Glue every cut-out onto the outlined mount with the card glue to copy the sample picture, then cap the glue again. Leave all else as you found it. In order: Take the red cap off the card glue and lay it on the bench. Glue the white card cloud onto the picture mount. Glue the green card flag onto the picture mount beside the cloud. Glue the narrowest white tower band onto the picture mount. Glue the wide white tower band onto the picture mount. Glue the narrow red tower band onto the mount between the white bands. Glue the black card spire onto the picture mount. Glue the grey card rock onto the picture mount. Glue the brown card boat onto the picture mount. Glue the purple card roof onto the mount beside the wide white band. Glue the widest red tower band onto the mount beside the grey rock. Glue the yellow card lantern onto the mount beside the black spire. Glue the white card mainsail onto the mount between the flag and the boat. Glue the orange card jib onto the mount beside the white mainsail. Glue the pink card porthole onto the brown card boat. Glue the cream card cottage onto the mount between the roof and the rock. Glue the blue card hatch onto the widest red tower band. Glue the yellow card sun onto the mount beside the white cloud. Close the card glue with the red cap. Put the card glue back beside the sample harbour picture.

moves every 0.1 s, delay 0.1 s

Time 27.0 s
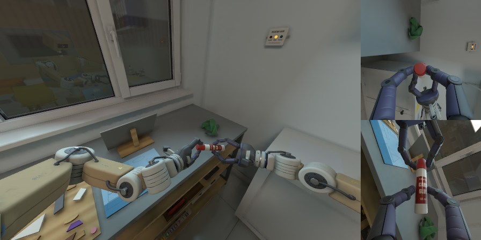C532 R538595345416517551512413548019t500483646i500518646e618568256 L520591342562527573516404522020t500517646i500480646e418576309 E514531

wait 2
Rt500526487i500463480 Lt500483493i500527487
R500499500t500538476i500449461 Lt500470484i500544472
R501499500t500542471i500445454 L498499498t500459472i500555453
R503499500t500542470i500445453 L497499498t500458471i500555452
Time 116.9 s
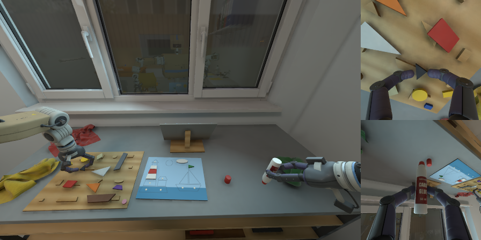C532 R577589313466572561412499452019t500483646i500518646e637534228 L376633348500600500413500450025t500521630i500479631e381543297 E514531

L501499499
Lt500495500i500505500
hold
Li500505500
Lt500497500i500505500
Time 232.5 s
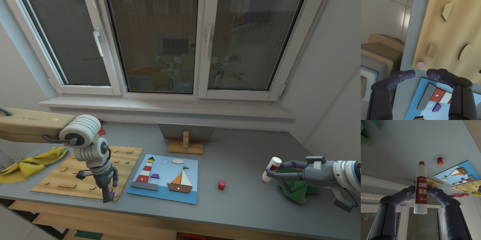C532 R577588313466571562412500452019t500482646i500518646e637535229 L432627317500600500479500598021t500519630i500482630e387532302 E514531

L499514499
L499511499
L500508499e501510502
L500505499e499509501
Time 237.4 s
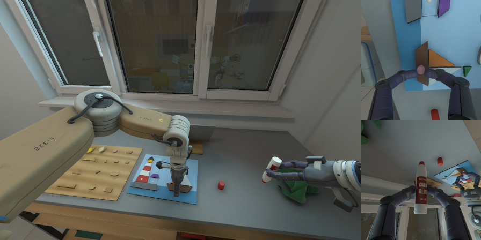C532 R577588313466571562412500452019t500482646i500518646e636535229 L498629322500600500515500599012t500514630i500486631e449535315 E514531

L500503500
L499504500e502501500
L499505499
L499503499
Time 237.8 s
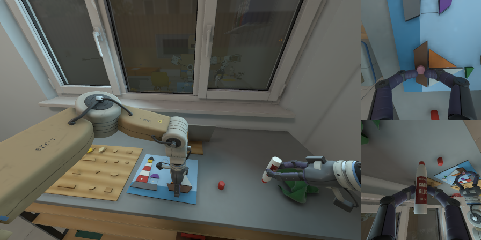C532 R577588313466571562412500452019t500482646i500518646e636535229 L498631322502600499515500599012t500514630i500486631e449537315 E514531

L499502499t500498498i500505497
Lt500499499i500502499
Lt500501500i500499500
Lt500503500i500496500
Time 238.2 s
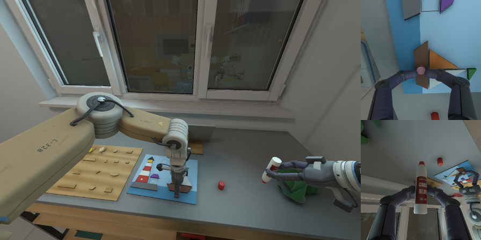C532 R577589313466571562412500452019t500482646i500518646e636535229 L498633322502600499515500599012t500515630i500486631e449537315 E514531

Lt500504500
Lt500503500i500496500
Lt500501500i500498500
hold
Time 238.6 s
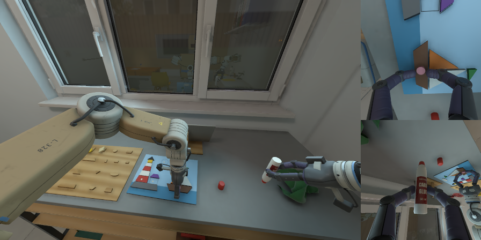C532 R577589313466571562412500452019t500482646i500518646e636535229 L498633322502600499515500599019t500518630i500482631e449537315 E514531

hold
Li500501499
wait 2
L497488500500499500500
L493477501500496500500t500506500i500494500
L477475506500491500500t500511500i500489500
L460479511500487500500t500510501
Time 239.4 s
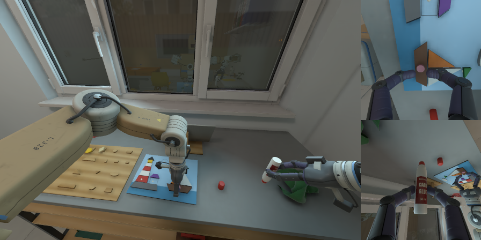C532 R577589313466571562412500452019t500482646i500518646e636535229 L497628323502600499513500599021t500519630i500482630e447534315 E514531

L450487515500485500500t500506500
L447495516499485500500
L446498516499485501500
L447499516500485501500e461497495
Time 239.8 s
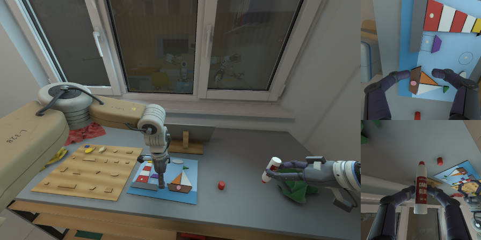C532 R577588313466571562412500452019t500482646i500518646e637535229 L478623329502600500492500600041t500529630i500472630e429531317 E514531

L448499516500485501500e462497493
L447499516500485501500
L445499516500484501500
L446500516500485500500
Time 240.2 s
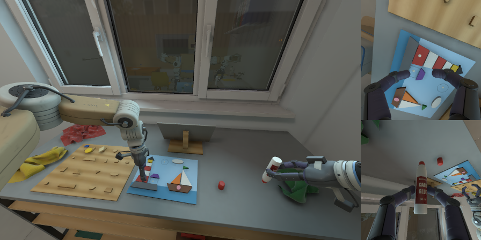C532 R577588313466571562412500452019t500482646i500518646e637535229 L453623337501600500468501595041t500530630i500472630e407531312 E514531

L446499516500485500500
L446499517500485501500
L447499516500485501500
L447499516500484501500
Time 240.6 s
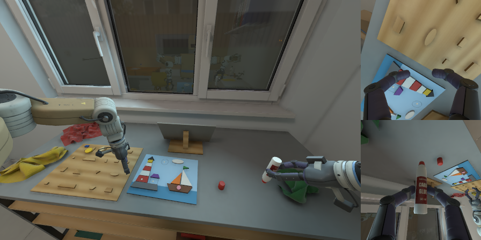C532 R577588313466571562412500452019t500482646i500518646e637535229 L433623344502600500450501586041t500530630i500472630e397533308 E514531

L447500517501484501500e488503493
L450502515501486501500e494501496
L459501512501489501500e496503498
L472501508501492501500e501504501
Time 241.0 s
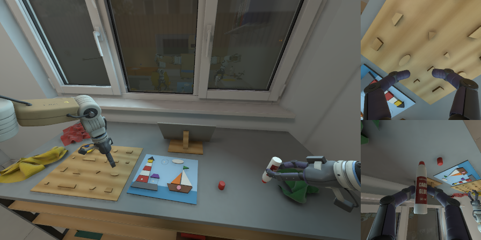C532 R577588313466571562412500452019t500482646i500518646e637535229 L411624351501600500432501573041t500530630i500472630e391534305 E514531

L486500503500495501500
hold
hold
hold
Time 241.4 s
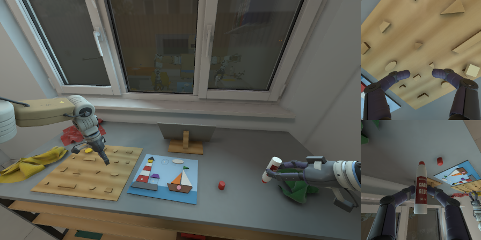C532 R577588313466571562412500452019t500482646i500518646e637535229 L403624353501600500426501567041t500530630i500472630e390535304 E514531

hold
L501499499
L502499499
hold
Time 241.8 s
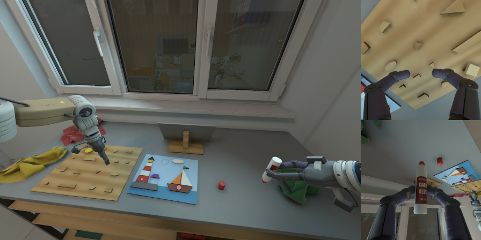C532 R577588313466571562412500452019t500482646i500518646e637535229 L404624353500600500426500567041t500530630i500472630e390535305 E514531

hold
hold
B499502499
B496508494
B493517487
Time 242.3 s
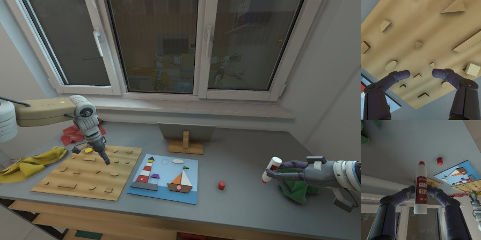C532 R577588313466571562412500452019t500482646i500518646e637535229 L404624353500600500426500567041t500530630i500472630e390535305 E514531

B489526480
B485535474
B482542468
L499499498 B481547464
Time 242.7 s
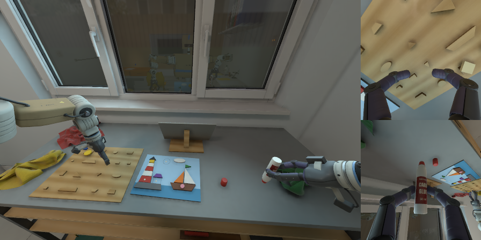C532 R577588313466571562412500452019t500482646i500518646e636535229 L403624353500600500426500567041t500530630i500472630e389534304 E514531

B479553460
B477557457
B476559456
B477557457
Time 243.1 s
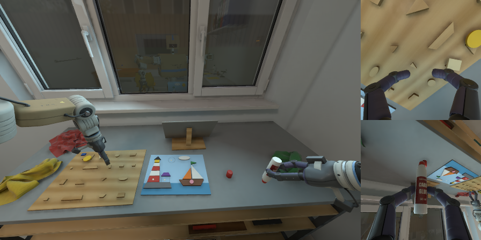C532 R577588313466571562412500452019t500482646i500518646e636535229 L404624353500600500426500567041t500530630i500472630e390534304 E514531

B477556458
B478553460
B480548464
B483542468
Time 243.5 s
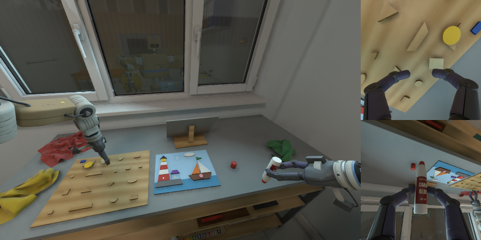C532 R578588314466571562412500452019t500482646i500518646e637535229 L404624353501600500426501567041t500530630i500472630e391535305 E514531

B486535473
B488528479
L501498499 B492519486
B496509493
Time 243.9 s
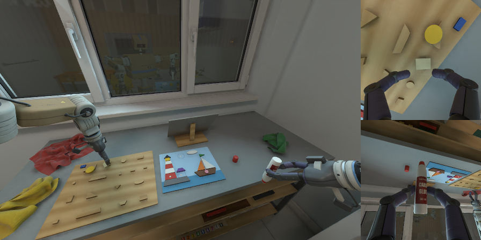C532 R578588314466571562412500452019t500482646i500518646e638535229 L404624353501600500426501567041t500530630i500472630e391535305 E514531

hold
hold
hold
hold
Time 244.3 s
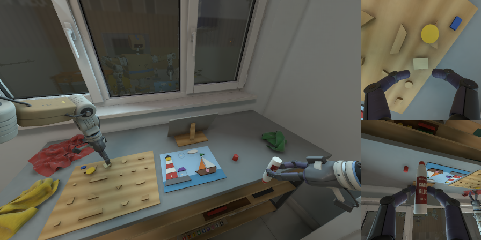C532 R578588313466571562412500452019t500482646i500518646e637535229 L404624354500600500426500567041t500530630i500472630e391534305 E514531

hold
hold
hold
L500501498
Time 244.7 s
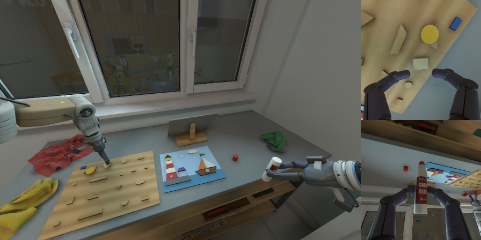C532 R577588313466571562412500452019t500482646i500518646e637535229 L404624353500600500426500567041t500530630i500472630e391534305 E514531

L500504498
hold
L500501499
hold
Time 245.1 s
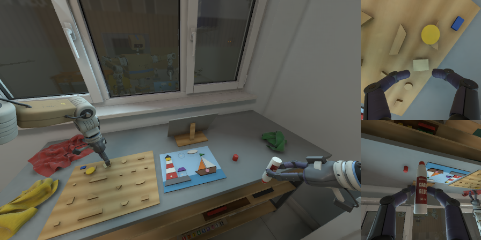C532 R577588313466571562412500452019t500482646i500518646e637535229 L404626353500600500426500567041t500530630i500472630e390535305 E514531

hold
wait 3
L499500498502500496500
L498502497504501490500
L497504496505501486500
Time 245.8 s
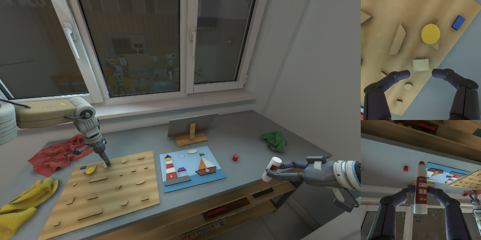C532 R577588313466571562412500452019t500482646i500518646e637535229 L404626353503600501426501567041t500530630i500472630e389536304 E514531

L497505496505500484500
L497503497504500487500
L498501498503500491500
L500500498502500495500
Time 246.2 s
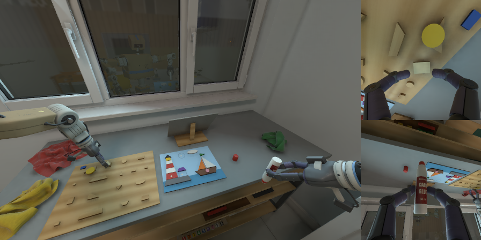C532 R578588313466571562412500452019t500482646i500518646e637535229 L403628352522597507428512568041t500530630i500472630e380540297 E514531

L500499498501500497500
hold
hold
hold
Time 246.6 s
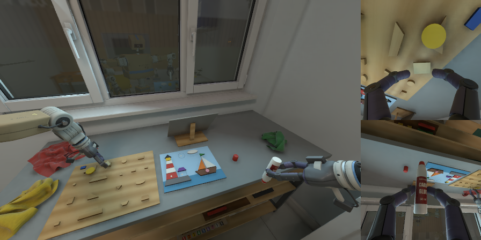C532 R577588313466571562412500452019t500482646i500518646e637535229 L403629352528596508429515569041t500530630i500472630e378541295 E514531

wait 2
L500499499
L501501499
L502505500500500499500
L503508500
L503507499
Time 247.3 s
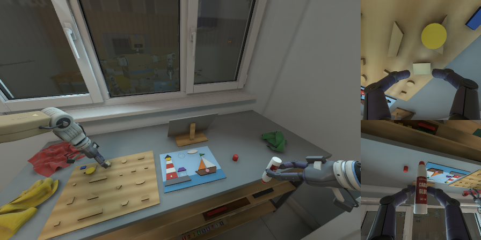C532 R577588313466571562412500452019t500482646i500518646e637535229 L403630353528596508429515569041t500530630i500472630e379541295 E514531

L503504499
hold
L501499499
hold
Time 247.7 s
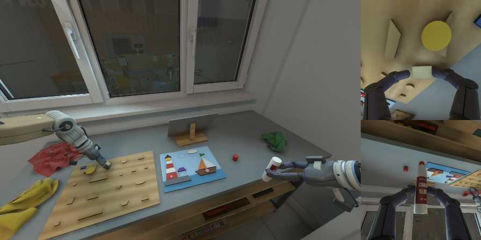C532 R577588313466571562412500452019t500482646i500518646e637535229 L404633353529595508429515569041t500530630i500472630e379542296 E514531

Lt500493500i500505500
hold
hold
Lt500502500i500500501
Lt500501499i500503499
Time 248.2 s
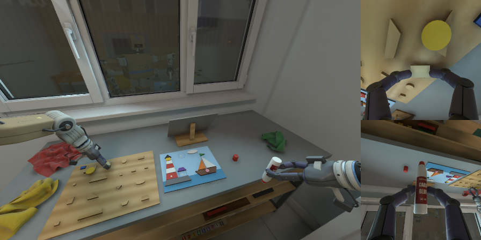C532 R577588313466571562412500452019t500482646i500518646e637535229 L404633353529595508429515569033t500524630i500475631e379542296 E514531

L500499499t500499499i500505498
Lt500498499
Lt500497499i500505498
Li500504499
